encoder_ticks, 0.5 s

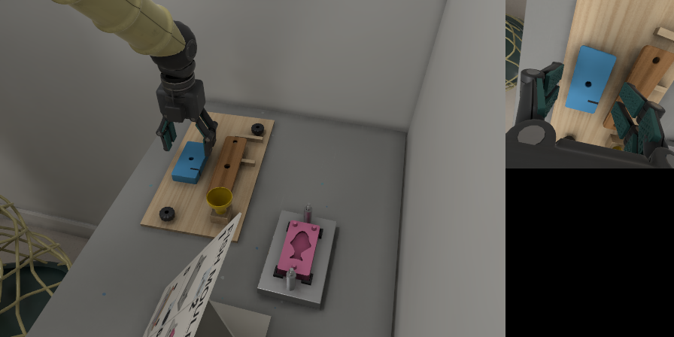R joints 132 5 35 107 134 41 -13, 671 37 73, 1 1 -100, 96 -28 1, 78. Torso joints 614. Camera 772 -684 711, 3 70 -71, 100 -7 -2
3548,2103,2451,3269,3568,2516,1899,78,614

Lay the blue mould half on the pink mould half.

3530,2088,2436,3264,3571,2495,1901,78,614
